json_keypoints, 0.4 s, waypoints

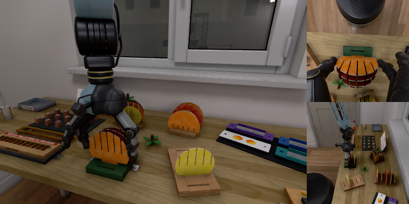R 490 -216 74, -4 0 -100, 40 91 -1, 117, tips 0 -73 176, 30 110 167, 0 68 178, -30 111 167. Camera 87 -297 344, 93 -10 -34, -11 -99 0
{"arm": {"points": [495.4, -216.1, 194.3, 462.8, -278.4, 75.3, 518.2, -152.9, 73.4], "thumb": [0.0, -72.7, 175.8], "index": [30.3, 110.4, 167.3], "middle": [0.0, 67.8, 177.9], "ring": [-30.3, 111.2, 167.4]}}

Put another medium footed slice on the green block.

{"arm": {"points": [495.5, -216.3, 187.2, 465.4, -271.0, 67.9, 514.7, -159.3, 66.8], "thumb": [0.0, -69.7, 176.2], "middle": [0.0, 62.6, 178.1], "ring": [-30.3, 111.8, 167.0]}}
